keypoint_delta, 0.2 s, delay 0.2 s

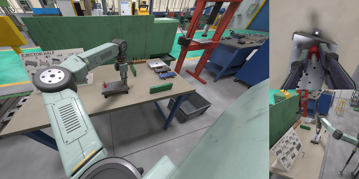R -86 409 554, 1 100 0, 53 0 -85, 20. Base. Camera 504, 0 67 74, 100 0 0

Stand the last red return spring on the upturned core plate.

R500500500494500510506500490
